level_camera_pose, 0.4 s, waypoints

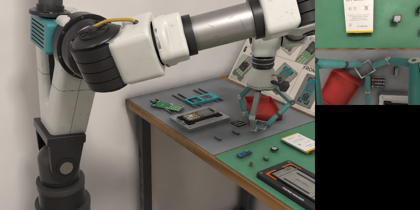R 290 551 1092, 4 100 2, -100 4 -3, 34, tips 0 -25 167, 17 10 166, -22 13 167. Camera 537, 0 39 92, 100 1 0
R573638523504600502400504497034t500500500i500500500m500500500

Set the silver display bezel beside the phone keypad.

R572638522506600495400506500020t500506497i499499499m505492497
